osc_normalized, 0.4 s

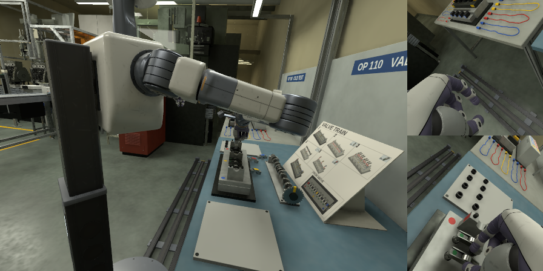R 548 -109 968, 1 1 -100, 79 61 1, 6, tips 15 32 124, 15 62 125, 7 44 72, -10 40 65, -21 39 57. L 545 420 1103, 0 0 -100, -95 -30 0, 0, tips 16 -48 121, 21 -80 125, 6 -43 74, -10 -40 66, -22 -39 59. Base. Camera -187 -659 1270, 65 71 -28, 75 -66 7

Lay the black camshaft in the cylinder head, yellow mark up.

[0.001, 0.000, 0.012, 0.000, 0.000, 0.000, 0.87, 0.000, 0.000, 0.000, 0.000, 0.000, 0.000, -0.005, -0.001, 0.017, 0.000, 0.000, 0.007, -0.003, -0.001, 0.008, 0.000, 0.000, 0.000, 0.000, 0.000, 0.000, 1.00, 0.000, 0.000, 0.000, 0.000, 0.000, 0.000, 0.000, 0.000, 0.000, 0.000, 0.000, 0.000, 0.000, 0.000, 0.000, 0.000, 0.000, 0.000]
